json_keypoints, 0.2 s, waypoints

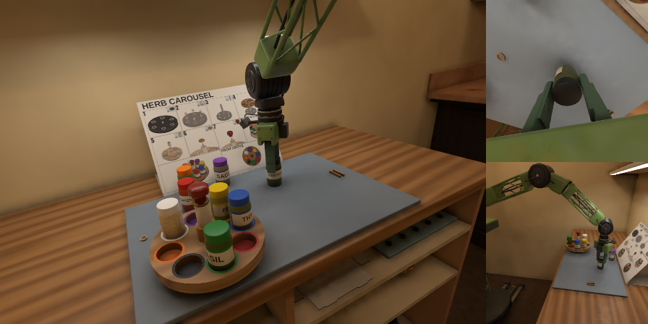R 1086 -83 63, 0 0 -100, 71 -70 0, 43. Base. Camera 512 258 372, 84 -37 -39, -44 -89 -11
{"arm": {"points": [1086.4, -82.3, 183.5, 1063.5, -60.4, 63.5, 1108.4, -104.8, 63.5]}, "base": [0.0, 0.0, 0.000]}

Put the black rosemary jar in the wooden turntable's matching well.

{"arm": {"points": [1086.3, -82.3, 188.5, 1065.6, -62.5, 68.5, 1106.3, -102.7, 68.5]}, "base": [0.0, 0.2, 0.000]}
